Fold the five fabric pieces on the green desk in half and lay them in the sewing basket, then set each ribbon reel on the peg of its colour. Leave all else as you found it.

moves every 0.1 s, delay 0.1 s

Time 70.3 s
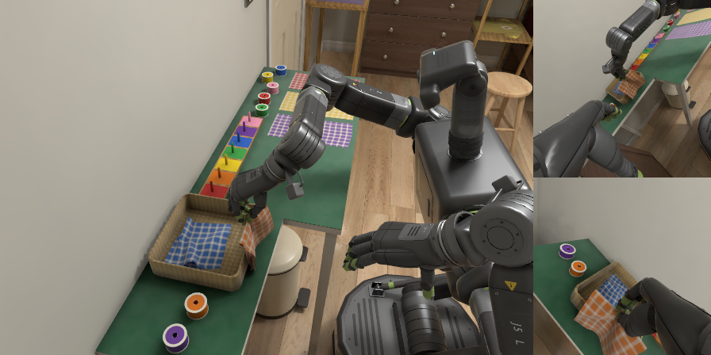C542 R486664394496600501400496498000t515545622i521555625m505552624r487548622l472550609e534624471 L547631336500600501581500441096t515512623i521394624m504394625r487393622l472396602e585644279

R486508503
R486508504500500502500
R486508504
R486508504500500502500
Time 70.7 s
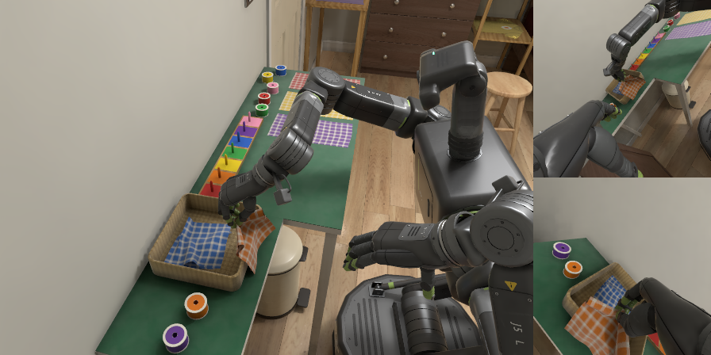C542 R480668395494600501400494497000t515545622i521555625m505552624r487548622l472550609e534627471 L547631336500600501581500441096t515512623i521394624m504394625r487393622l472396602e585644279

R486509504500500502500
R486509504500500502500
R486508504501500502500
R486507504501500502500
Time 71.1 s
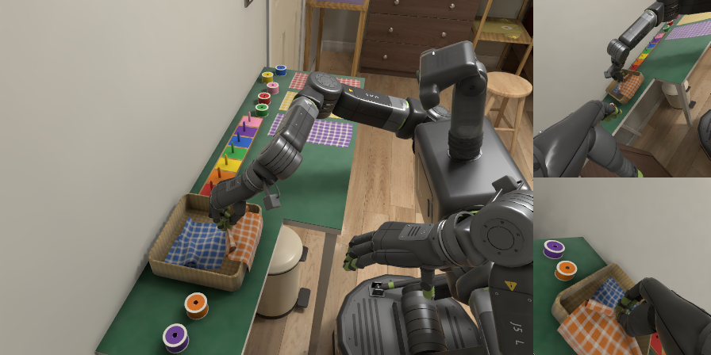C542 R474672396492600502400492497000t515545622i521555625m505552624r487548622l472550609e533630470 L547631336500600501581500441096t515512623i521394624m504394625r487393622l472396602e585644279

R485507504500500502500
R485507504500500503500
R485507504
R486507505500500502500e499503496
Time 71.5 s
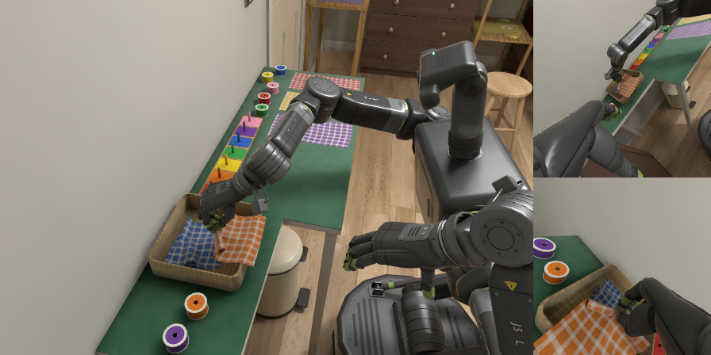C542 R467675397489599503401489497000t515545622i521555625m505552624r487548622l472550609e532633469 L547631336500600501581500441096t515512623i521394624m504394625r487393622l472396602e585644279

R485506505500500502500e499503495
R485505505501500503500e498510496
R485506504501500503500e497517496
R486508505500500503500e496517496
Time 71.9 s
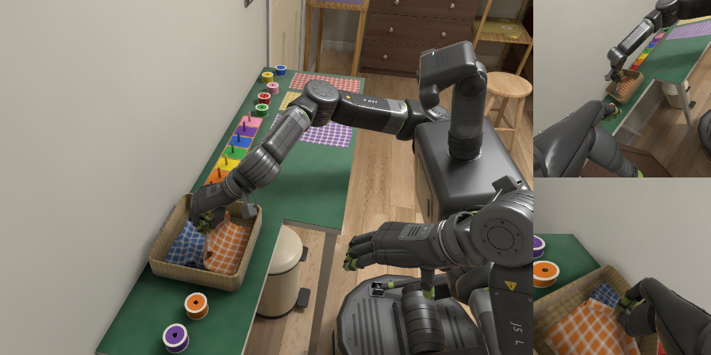C542 R461678399486599504401487496000t515545622i521555625m505552624r487548622l472550609e531636468 L547631336500600501581500441096t515512623i521394624m504394625r487393622l472396602e584645279

R487510504500500503500
R488511504500500503500
R489511503501500503500
R490511503
